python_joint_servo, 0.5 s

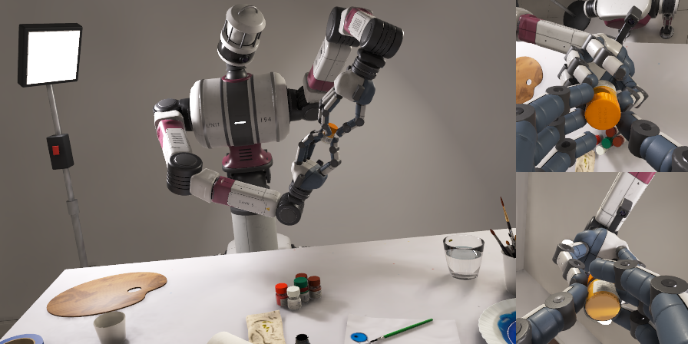R joints 80 -8 76 66 -93 78 -20, 567 230 336, 32 44 84, -41 -73 55, 21, tips 0 -20 144, 23 0 143, 0 19 147, -23 12 146. L joints 149 16 6 61 11 -98 -94, 595 245 367, -31 -46 -83, -7 88 -46, 23, tips 0 21 145, 23 -16 147, 0 -20 147, -23 -11 147. Torso joints 153. Camera 1786 92 550, -97 -3 -22, -1 99 -10
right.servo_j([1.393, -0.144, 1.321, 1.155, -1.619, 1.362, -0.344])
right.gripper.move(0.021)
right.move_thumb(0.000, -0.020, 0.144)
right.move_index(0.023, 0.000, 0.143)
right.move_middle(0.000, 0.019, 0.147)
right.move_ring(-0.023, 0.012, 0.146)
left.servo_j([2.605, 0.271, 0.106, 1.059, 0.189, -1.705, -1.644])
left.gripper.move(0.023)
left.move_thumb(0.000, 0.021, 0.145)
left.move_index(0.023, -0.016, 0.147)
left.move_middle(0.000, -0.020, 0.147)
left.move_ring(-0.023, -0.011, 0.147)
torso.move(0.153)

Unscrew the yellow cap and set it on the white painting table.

right.gripper.move(0.006)
right.move_thumb(0.000, -0.007, 0.139)
right.move_middle(0.000, 0.008, 0.143)
right.move_ring(-0.023, 0.003, 0.143)
left.servo_j([2.604, 0.271, 0.106, 1.058, 0.189, -1.706, -1.644])
left.gripper.move(0.006)
left.move_thumb(0.000, 0.013, 0.143)
left.move_index(0.023, -0.011, 0.146)
left.move_middle(0.000, -0.015, 0.146)
left.move_ring(-0.023, -0.005, 0.146)
